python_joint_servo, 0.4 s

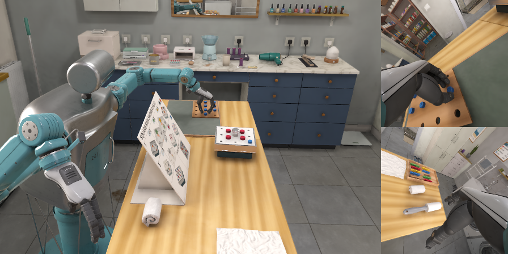R joints 145 84 -82 95 -106 105 -148, 465 -553 1072, 0 0 -100, 87 -50 0, 96, tips 15 -12 123, 21 106 124, 4 106 125. L joints 99 99 -76 103 74 -63 33, 489 583 870, 0 0 -100, -91 -42 0, 22, tips 16 -28 124, 23 -66 126, 6 -66 125. Torso joints 136. Base. Camera 836 -1047 1588, -23 87 -44, 97 26 1
right.servo_j([2.523, 1.472, -1.428, 1.664, -1.856, 1.830, -2.587])
right.gripper.move(0.096)
right.move_thumb(0.015, -0.012, 0.123)
right.move_index(0.021, 0.106, 0.124)
right.move_middle(0.004, 0.106, 0.125)
left.servo_j([1.722, 1.728, -1.327, 1.790, 1.284, -1.095, 0.573])
left.gripper.move(0.022)
left.move_thumb(0.016, -0.028, 0.124)
left.move_index(0.023, -0.066, 0.126)
left.move_middle(0.006, -0.066, 0.125)
torso.move(0.136)
base.move(0.000, 0.000, 0.000)

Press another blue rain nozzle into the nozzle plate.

left.servo_j([1.706, 1.731, -1.345, 1.793, 1.274, -1.061, 0.585])
left.gripper.move(0.010)
left.move_thumb(0.015, -0.034, 0.124)
left.move_index(0.023, -0.057, 0.126)
left.move_middle(0.006, -0.058, 0.125)
